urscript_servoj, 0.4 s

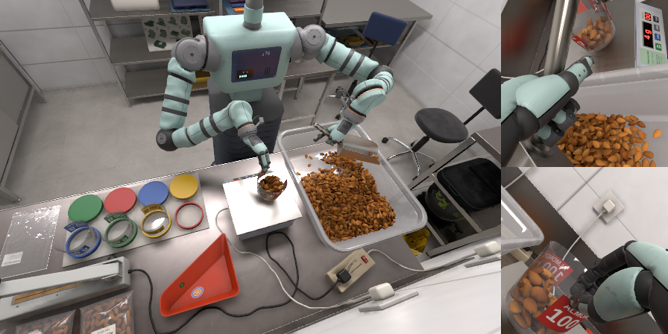R joints 36 34 -43 135 30 -106 89, 450 -78 206, 49 8 -87, 85 14 50, 0, tips 13 39 103, 18 49 105, 4 53 105. L joints 57 62 -37 114 117 -97 40, 431 171 237, -21 6 -98, -62 76 18, 0, tips 58 -77 68, 19 -38 48, 4 -37 45. Torso joints 314. Base. Camera 836 -293 838, -52 23 -82, 30 95 7
servoj([0.6361, 0.5849, -0.7512, 2.3596, 0.5209, -1.8539, 1.5520]) # right
rq_move(255) # right
set_thumb([0.013, 0.039, 0.103]) # right
set_index([0.018, 0.049, 0.105]) # right
set_middle([0.004, 0.053, 0.105]) # right
servoj([1.0029, 1.0761, -0.6409, 1.9824, 2.0422, -1.6935, 0.7026]) # left
rq_move(255) # left
set_thumb([0.058, -0.077, 0.068]) # left
set_index([0.019, -0.038, 0.048]) # left
set_middle([0.004, -0.037, 0.045]) # left
set_torso([0.314])
set_base([0.000, 0.000, 0.0000])

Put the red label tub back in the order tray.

servoj([0.5398, 0.8292, -0.5989, 2.4148, 0.5846, -1.7119, 1.5436]) # right
set_thumb([0.016, 0.054, 0.096]) # right
set_index([0.017, 0.037, 0.100]) # right
set_middle([0.004, 0.048, 0.103]) # right
servoj([1.0005, 1.0760, -0.6410, 1.9841, 2.0386, -1.6926, 0.7021]) # left
set_thumb([0.054, -0.080, 0.067]) # left
set_index([0.019, -0.040, 0.047]) # left
set_middle([0.004, -0.038, 0.044]) # left
set_torso([0.315])
set_base([0.000, 0.000, 0.0002])
